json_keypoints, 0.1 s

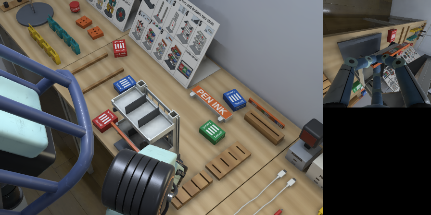R 331 350 1009, 12 70 -70, 45 59 67, 3, tips 0 -9 144, 5 1 145, -13 7 146. Base. Camera -11 -186 2062, 39 48 -79, 77 -64 -1
{"arm": {"points": [316.3, 266.2, 1093.8, 325.9, 343.3, 1001.6, 336.4, 357.2, 1017.3], "thumb": [0.0, -8.7, 144.1], "index": [5.5, 0.8, 144.9], "middle": [-13.3, 6.6, 145.6]}, "base": [0.0, 0.0, 0.000]}

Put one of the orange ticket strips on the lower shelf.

{"arm": {"points": [326.6, 268.3, 1092.3, 337.7, 345.1, 1000.2, 347.1, 357.6, 1014.2], "thumb": [0.0, 1.4, 138.2], "index": [-12.0, -7.1, 132.5], "middle": [6.1, -3.4, 134.2]}}
